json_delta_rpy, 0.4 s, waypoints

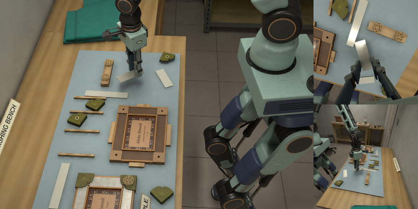R 441 -153 79, -2 -1 -100, 43 -90 0, 31. Base. Camera 457 893 1037, -6 -67 -74, -100 10 -1

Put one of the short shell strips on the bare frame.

{"arm": {"position": {"x": -23.7, "y": 99.4, "z": 4.1}, "rotation": {"roll": -1.8, "pitch": 3.9, "yaw": -23.0}, "grip": 0.18}, "base": {"forward": -0.1, "left": -0.1, "turn_left": 0.0}}
